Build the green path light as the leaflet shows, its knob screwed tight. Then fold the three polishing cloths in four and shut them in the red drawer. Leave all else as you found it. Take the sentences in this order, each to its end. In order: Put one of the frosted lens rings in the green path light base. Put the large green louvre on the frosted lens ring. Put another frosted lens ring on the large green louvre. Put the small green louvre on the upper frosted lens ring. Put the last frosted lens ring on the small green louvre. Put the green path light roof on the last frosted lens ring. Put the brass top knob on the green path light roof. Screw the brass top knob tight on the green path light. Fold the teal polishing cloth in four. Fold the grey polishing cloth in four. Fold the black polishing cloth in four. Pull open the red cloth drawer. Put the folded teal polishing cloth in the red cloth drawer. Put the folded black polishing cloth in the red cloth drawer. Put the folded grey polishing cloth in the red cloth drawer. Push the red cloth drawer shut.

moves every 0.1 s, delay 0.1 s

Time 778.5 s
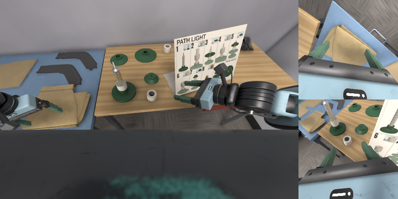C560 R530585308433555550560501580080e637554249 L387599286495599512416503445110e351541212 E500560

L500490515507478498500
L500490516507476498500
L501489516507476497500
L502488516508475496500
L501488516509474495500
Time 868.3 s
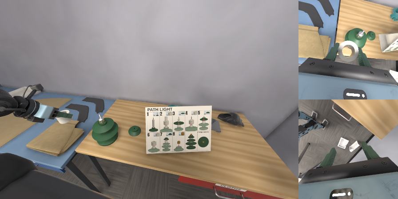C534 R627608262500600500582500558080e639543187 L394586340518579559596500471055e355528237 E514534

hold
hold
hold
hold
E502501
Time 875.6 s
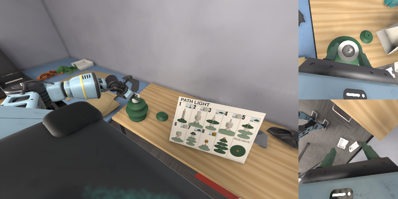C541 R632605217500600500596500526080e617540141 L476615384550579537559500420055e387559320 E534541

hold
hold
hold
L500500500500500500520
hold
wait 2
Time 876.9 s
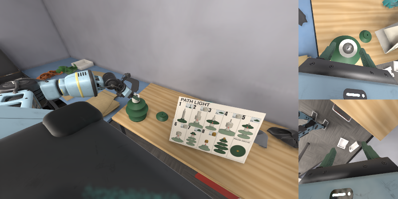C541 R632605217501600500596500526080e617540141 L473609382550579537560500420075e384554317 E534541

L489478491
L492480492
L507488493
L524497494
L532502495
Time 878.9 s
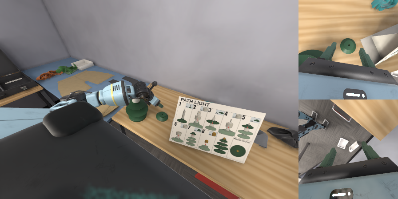C541 R632605217501600500596500526080e617540141 L516624375549579536559500420072e416581330 E534541

L516529503
L515527503
L509516503
L502505501
hold
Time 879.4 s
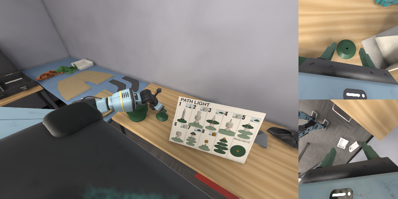C541 R632605217500600500596500526080e617540141 L522635376549579536559500420072e422586330 E534541

hold
L500500500
hold
L501502500500499500500
L503509502500497500500
L505517504500494500497
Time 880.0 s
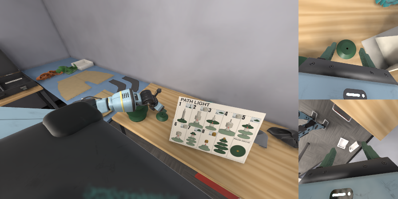C541 R632605217501600500596500526080e617540141 L522637377549579537561500421072e423588329 E534541

L507520504500493500500
L507520504501493500500
L507520504501493500500
L506520504500494500500
L504512503500496500500
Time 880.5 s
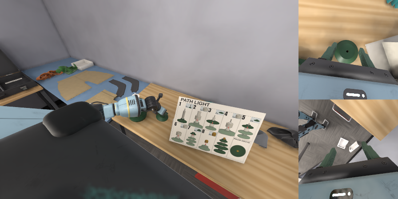C541 R632605217500600500596500526080e617540141 L526648379543579544571500429069e431594327 E534541

hold
hold
hold
hold
L500502500
L500503500
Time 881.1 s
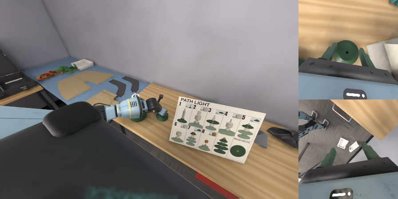C541 R632605217500600500596500526080e617540141 L526649379543579544572500430069e432595326 E534541

L500504499
L500504499
L500504499
L500504500
L500504500
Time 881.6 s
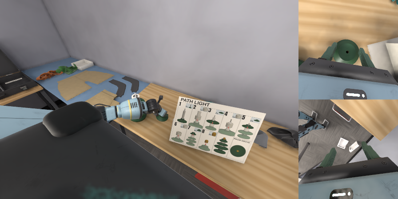C541 R632605217500600500596500526080e617540141 L526651379543579544572500430069e432596326 E534541

L500504500
L499504500
L499504500
L500502500
hold
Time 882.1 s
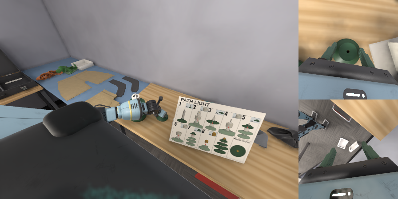C541 R632605217500600500596500526080e617540141 L526653379543579544572500430069e432596325 E534541

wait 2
L500500500500500500493
Le500496502
L500500500500500500493
hold
L500501499499500500493
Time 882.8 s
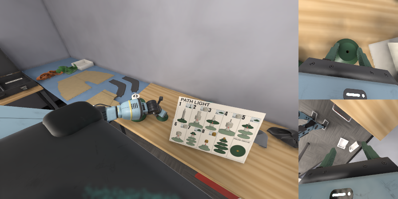C541 R632605217501600500596499526080e617540142 L526653379543579544572500430055e432596326 E535541

hold
L500501500500500500500
hold
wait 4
L500496500
L499491500
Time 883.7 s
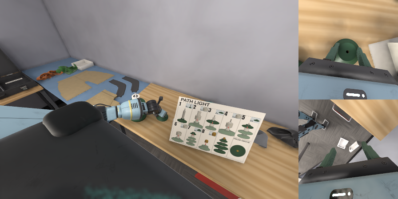C541 R632605217500600500596500526080e617540142 L526653379543579544572500430054e432595326 E534541

L500487501
L500487500
L501487500
L500488500
L500493500
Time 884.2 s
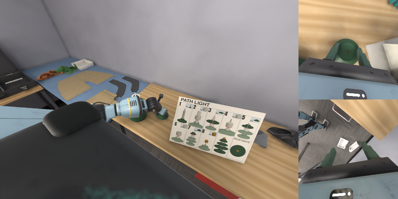C541 R632605217501600500596500526080e617540142 L526646379543579544572500430054e431593328 E534541

hold
hold
hold
L498485499
L495470499
L494463499
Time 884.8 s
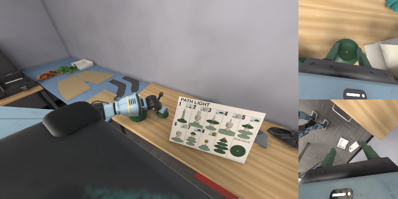C541 R632605217500600500596500526080e617540141 L525639379543579544572500430054e429591329 E534541

L495465498
L496464498
L495465499
L495465499
L494466499500501500500
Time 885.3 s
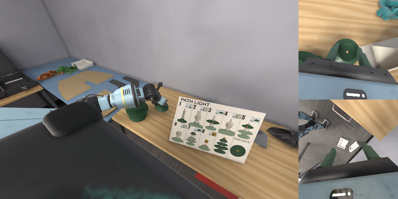C541 R632605217500600500596500526080e617540142 L522620378543579544572500430054e425584332 E534541

L490469500500503500500
L485472502500504500500
L483475502500505500500
L482475502500505500500
L482475502500505500500
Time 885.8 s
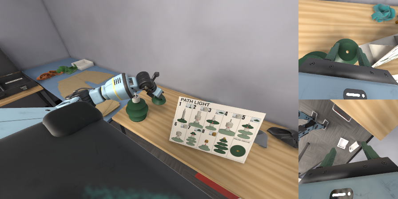C541 R632605217500600500596500526080e617540142 L515604379546579541566500425054e417576333 E535541

L483475502500506500500e482482500
L483476502500506500500
L482477502500505500500
L478485503
L475495504
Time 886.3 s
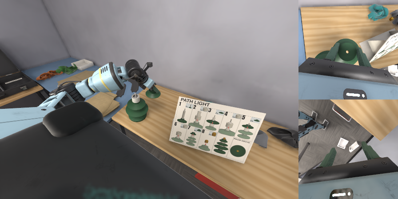C541 R632605217500600500596500526080e617540141 L504592380550579537559500420054e407567332 E534541

L473500504
L472500504
L472500503
L473500503
L473500504
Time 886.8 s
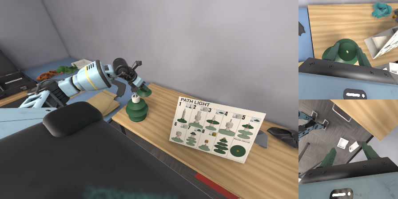C541 R632605217500600500596500526080e617540141 L489592382550579537560500420054e395562325 E534541

L473500504
L473500504
L474501503
L484504502
L495507501
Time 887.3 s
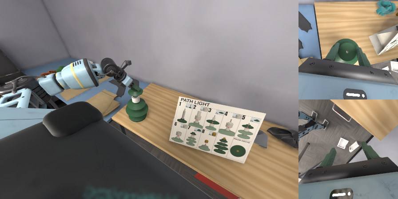C541 R632605217501600500596499526080e617540141 L476593384550578537559500420054e386555319 E534541

L500510500
L500510500
L500509500
L500508500
hold
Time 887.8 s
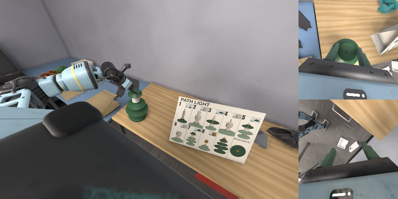C541 R632605217500600500596500526080e617540141 L476598384550579537559500420054e386556319 E534541

hold
L500500500
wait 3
L501500500
L501501500
L501501500
L500502500
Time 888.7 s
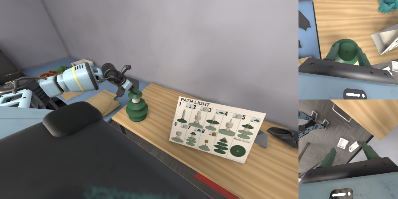C541 R632605217500600500596500526080e617540141 L476599384550579537560500420054e386556319 E534541

L500502500
L500502500
L500502500
L500502500499500500500
L500502500
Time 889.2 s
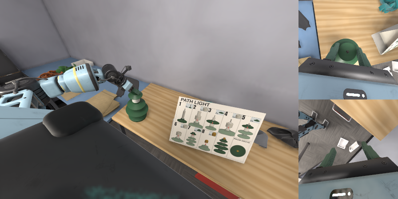C541 R632605217500600500596500526080e617540141 L476601384550579537560500420054e386556319 E534541

L500501500
L500502500
L500502500
L500502500
L500502500
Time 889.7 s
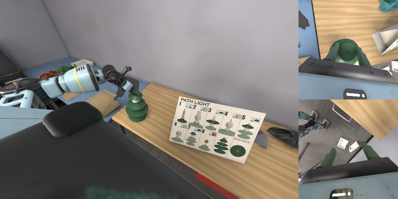C541 R632605217500600500596500526080e617540141 L477602384550579536559500420054e387557319 E534541

L500502499
L500502499
L500502500
L500502500
L500502500
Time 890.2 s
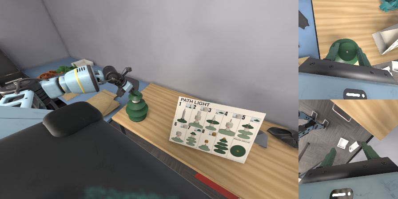C541 R632605217500600500596500526080e617540141 L477603384550579536559500420054e387557319 E534541

L500502500
L500502500
L500502500
L500502500
L500502500
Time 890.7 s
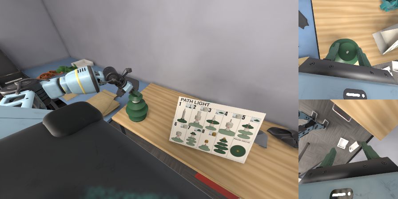C541 R632605217500600500596500526080e617540141 L477604384550579536559500420054e387558319 E534541

L500502500
hold
L500502499
L500502500
L500502500
